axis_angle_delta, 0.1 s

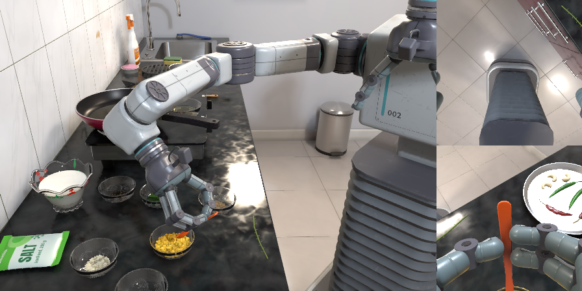R 726 -177 116, -14 73 -67, 98 19 0, 5, tips 0 -13 130, 12 9 131, -12 8 131. L 498 52 332, 0 0 -100, 0 -100 0, 126, tips 0 75 145, 12 -74 147, -12 -74 147. Camera 1106 217 563, -64 -61 -46, -69 72 1

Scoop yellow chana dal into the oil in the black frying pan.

right position: 0.2 -0.1 -1.6; rotation: 0.96 -0.10 -0.24 1.4; gripper: 0.1; thumb: 0.0 0.7 -0.4; index: 0.0 -0.6 -0.3; middle: 0.0 -0.6 -0.3
left position: 0.0 0.0 0.0
